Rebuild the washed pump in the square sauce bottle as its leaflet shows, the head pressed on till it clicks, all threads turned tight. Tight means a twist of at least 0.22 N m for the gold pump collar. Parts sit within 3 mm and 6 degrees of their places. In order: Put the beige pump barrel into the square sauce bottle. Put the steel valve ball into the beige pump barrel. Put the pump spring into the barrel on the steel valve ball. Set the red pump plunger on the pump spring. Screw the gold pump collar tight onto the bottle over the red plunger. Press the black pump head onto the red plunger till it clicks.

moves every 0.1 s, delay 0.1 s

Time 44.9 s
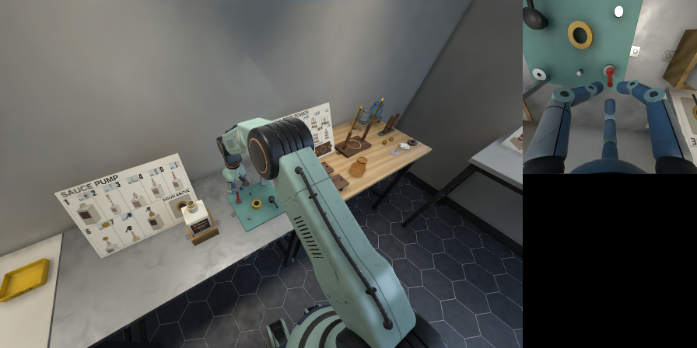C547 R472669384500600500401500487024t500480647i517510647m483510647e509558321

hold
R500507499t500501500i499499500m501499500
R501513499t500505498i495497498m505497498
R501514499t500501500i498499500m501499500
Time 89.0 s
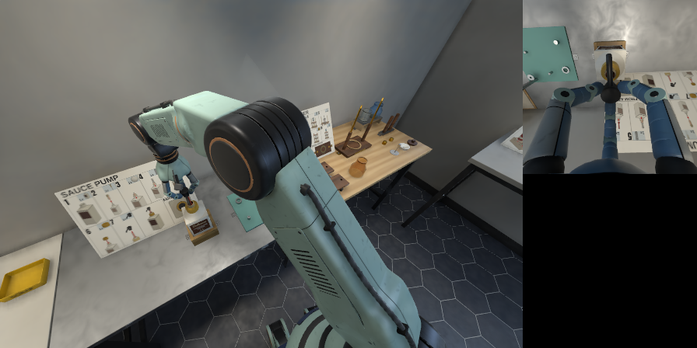C547 R435627348500600500400500506024t500481647i519510647m484510646e499537296

R500506500
Rt500517492i478486487m518489489
Rt500519490i476485485m521487487
R500502500t500521489i474484483m523486485
R500503500t500522489i472483482m524485484
R500505500
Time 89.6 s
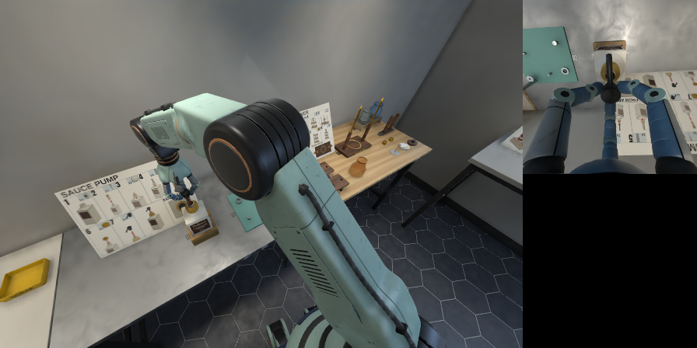C547 R435628348500600500400500506023t500481646i518510647m484510646e499537296

R500509500i473483482
R500512500
R500514500
R500513500
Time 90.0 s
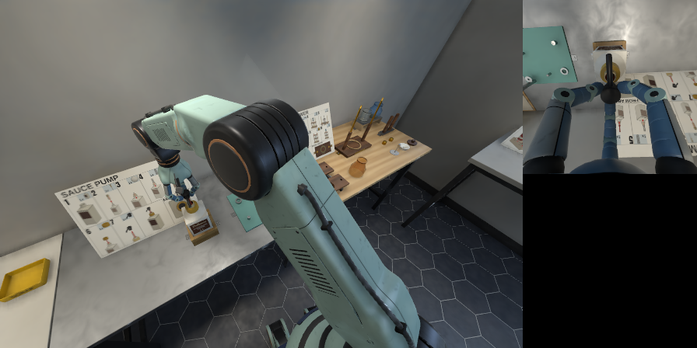C547 R435630348499600500400499506023t500481646i518510646m484510645e498538297

R500508500i473485483
R500502500
R500496500
R500495501
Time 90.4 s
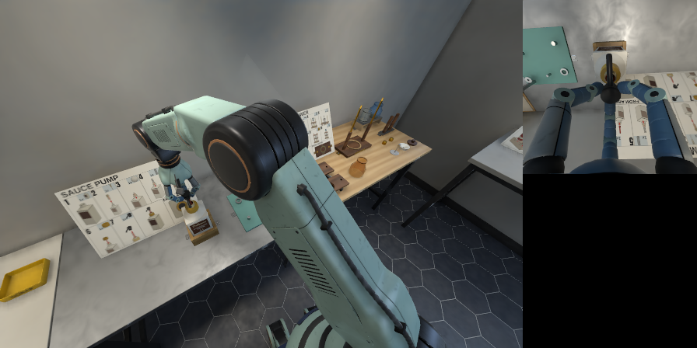C547 R435629348500600500400500506023t500481647i518510646m484510645e499537296

R500497500t500520490i476486486m522487487
R500501500t500516492i480488489m518490490
R500504500
hold
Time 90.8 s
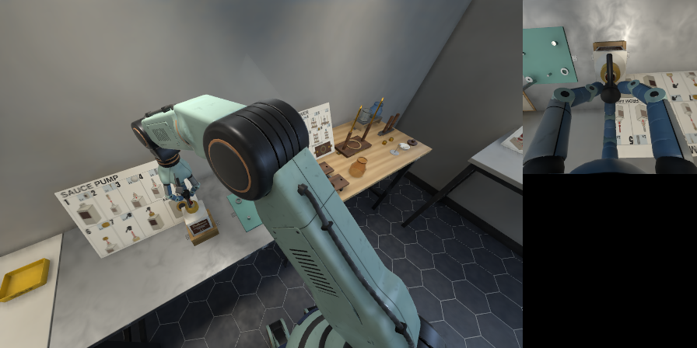C547 R435629348500600500400500506024t500481647i518511647m484510646e499538296

R500501500
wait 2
Rt500508496i489493495m509494495
Rt500499500i499500500m501500500
Rt500498500i502501500m498501500
R500501500t500497500i504502500m497502500
Rt500490500i508505500m492505500
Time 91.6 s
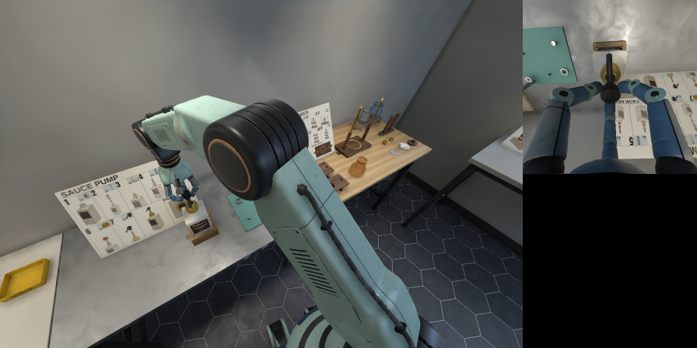C547 R435630348500600500400500506028t500478647i520511647m482511646e499538296

Ri508505499m491505500
Rt500494500i504503500m494503501
hold
R500494500i499499500
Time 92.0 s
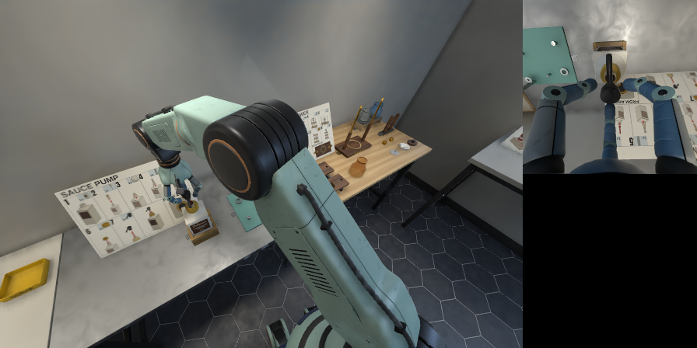C547 R435630348500600500400500506045t500470647i527516647m474515646e499538296

R500484500
R504475501502500503500
R513471503504500508500
R521474505506500513500
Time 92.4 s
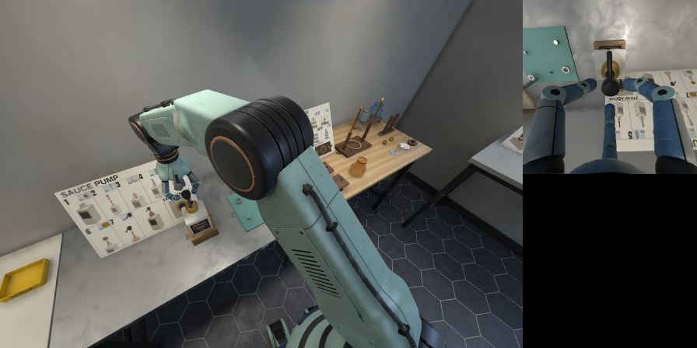C547 R437622349496600502400496506045t500470647i526515647m474515647e505531293

R525482506507500517500
R527490506508500519500
R528494506508500519500
R531496507508500520500
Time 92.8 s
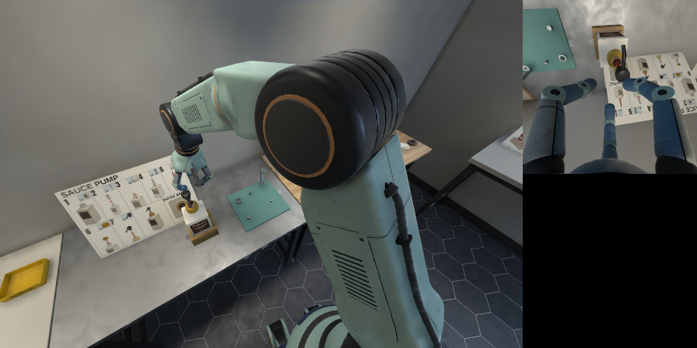C547 R447615351471595513404471504044t500470647i526515647m474515647e521518285

R534498509509500520500
R538500511508500517500
R541502512507500514500
R536502511505500510500
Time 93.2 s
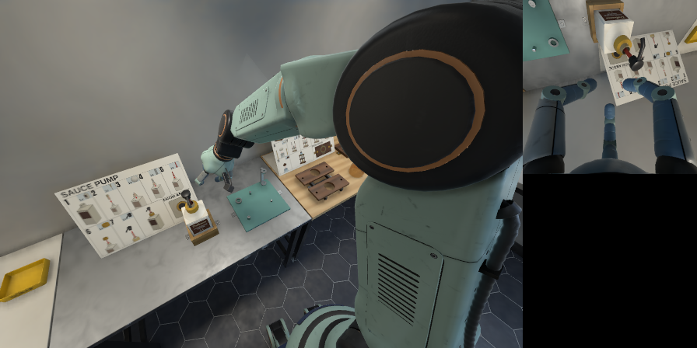C547 R462614356448582524416446499044t500470647i526515647m474515647e534513280

R526502509503500506500
R515502505
hold
R501500501
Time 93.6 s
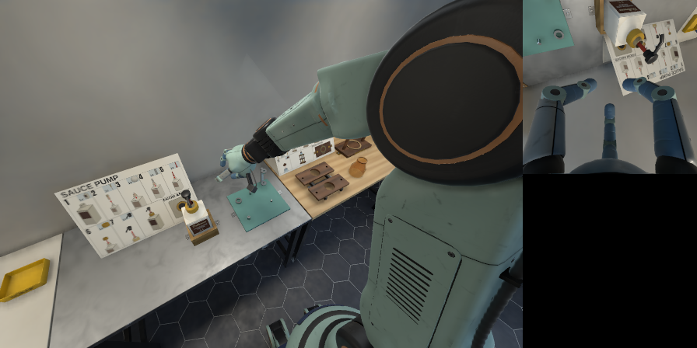C547 R472615359442576527420440497044t500470647i526515647m474515647e536513280

hold
hold
hold
hold
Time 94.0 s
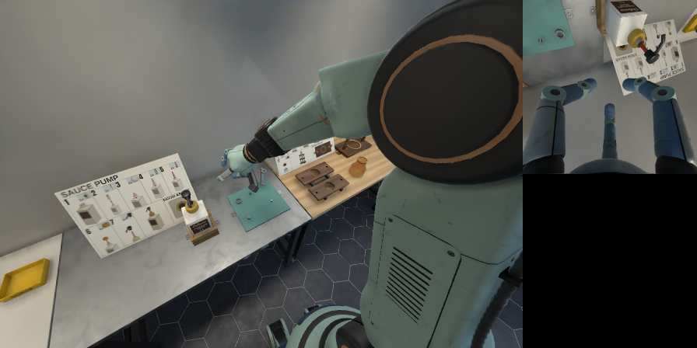C547 R472615359442577527420440497044t500470647i526515647m474515647e536513280

hold
hold
hold
hold
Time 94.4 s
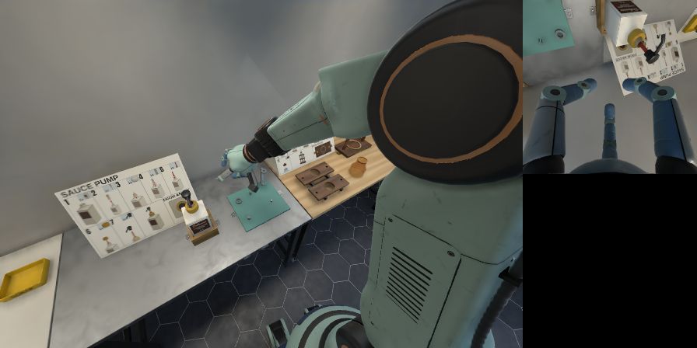C547 R472615359442577527420440497044t500470647i526515647m474515647e536513280

hold
hold
hold
hold
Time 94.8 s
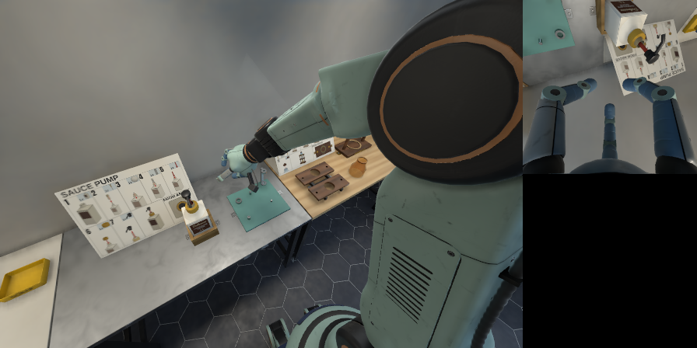C547 R472615359442577527420440497044t500470647i526515647m474515647e536513280

done
